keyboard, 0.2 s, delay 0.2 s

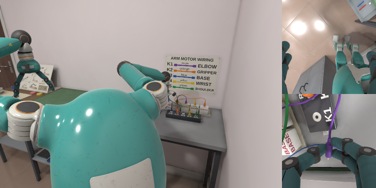R 169 536 1143, 5 98 20, -48 20 -85, 5, tips 0 -12 145, 12 10 146, -12 10 146. L -510 274 763, 0 100 0, 91 0 42, 126, tips 0 75 145, 12 -74 147, -12 -74 147. Base. Camera 1453, 0 36 93, 100 1 0

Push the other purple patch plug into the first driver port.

R> d22 r2 s12 k1 q5 l1 x5
